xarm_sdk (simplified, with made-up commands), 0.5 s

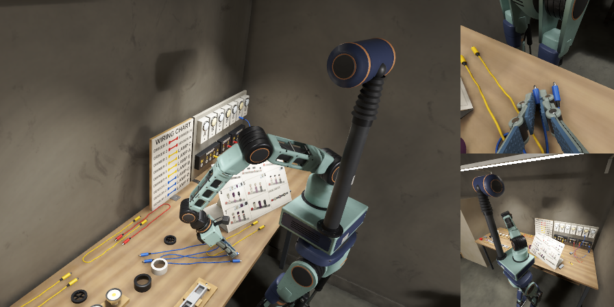R 220 269 25, -35 -53 -77, -84 54 0, 10. Base. Camera -408 1130 1036, 55 -69 -48, -74 -67 10
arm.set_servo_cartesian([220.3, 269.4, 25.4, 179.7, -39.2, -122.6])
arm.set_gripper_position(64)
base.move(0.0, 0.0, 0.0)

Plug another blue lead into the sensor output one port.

arm.set_servo_cartesian([231.0, 275.5, 64.9, 178.8, -38.0, -115.3])
arm.set_gripper_position(3)
base.move(0.1, 0.0, 0.0)
